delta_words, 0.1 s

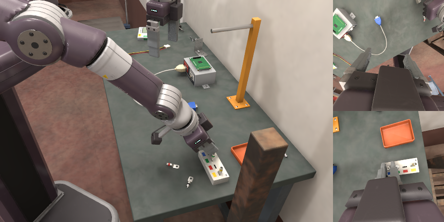R 119 559 518, 55 82 17, 29 0 -96, 14. L -6 352 706, 0 100 0, -48 0 -88, 94. Camera 606, 0 64 77, 100 0 0

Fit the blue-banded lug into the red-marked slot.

R left 1 away 1 tipnear 1 close 14 L right 0 tipaway 0
